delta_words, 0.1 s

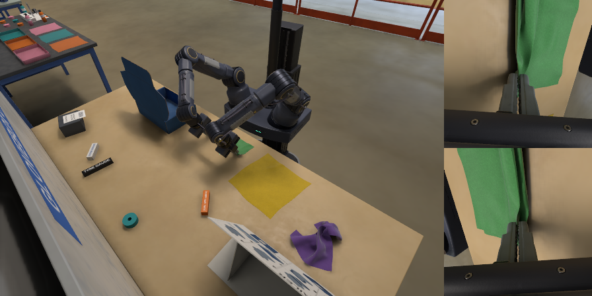R -122 849 973, 35 87 34, -62 49 -61, 2. L 10 851 837, 35 87 35, 62 -50 61, 2. Base. Camera 1675, -4 70 71, 100 6 0

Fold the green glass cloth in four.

R left 1 near 1 tipnear 1 tipleft 1 open 15 L left 1 up 1 near 2 tipnear 1 tipleft 2 open 15 B500500500
